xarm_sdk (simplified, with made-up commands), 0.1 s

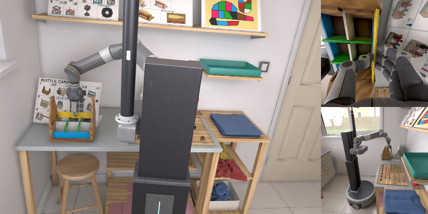R 500 541 124, 10 2 -100, 99 13 10, 0, tips 0 -13 175, 30 10 178, 0 10 179, -30 10 178. Base. Camera -971 51 814, 92 -2 -38, 1 -100 9
arm.set_servo_cartesian([499.5, 541.1, 124.3, 174.4, -0.6, 97.5])
arm.set_gripper_position(0)
arm.move_thumb(0.0, -12.5, 175.0)
arm.move_index(30.3, 10.4, 177.8)
arm.move_middle(0.0, 10.0, 178.5)
arm.move_ring(-30.3, 10.1, 177.8)
base.move(0.0, 0.0, 0.0)

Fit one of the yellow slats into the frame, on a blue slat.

arm.set_servo_cartesian([499.0, 540.6, 106.1, 174.3, -0.7, 97.5])
arm.move_thumb(0.0, 14.5, 160.0)
arm.move_index(30.3, -6.5, 169.8)
arm.move_middle(0.0, -8.3, 170.4)
arm.move_ring(-30.3, -5.6, 170.1)
